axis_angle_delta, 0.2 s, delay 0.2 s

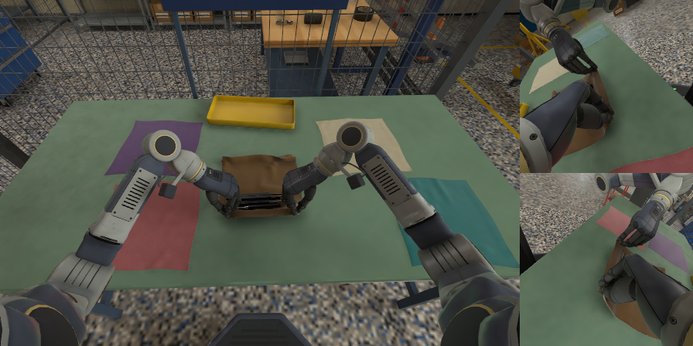R 412 -98 903, -23 0 -97, -6 100 2, 0, tips 15 41 124, 22 51 126, 2 48 125, -13 47 122, -28 49 110. L 402 88 903, -22 -4 -98, -6 100 -2, 0, tips 11 -42 124, 20 -48 125, 2 -52 126, -12 -47 122, -27 -49 110. Base. Head 0 52. Camera 109 0 1453, 61 0 -79, 0 -100 0

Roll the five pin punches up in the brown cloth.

right position: 1.7 -0.2 0.9; rotation: -0.08 1.00 0.01 10.1; thumb: 0.4 3.0 -1.6; index: -0.4 -2.0 -0.9; middle: 0.3 -0.9 -0.5; little: 0.0 0.0 0.0
left position: 1.7 0.5 0.9; rotation: -0.05 1.00 -0.01 10.6; thumb: 0.7 -3.1 -1.5; index: -0.1 1.7 -0.8; middle: 0.3 1.1 -0.6; ring: 0.0 0.0 0.0; little: 0.0 0.0 0.0
base: 0.0 0.0 0.0
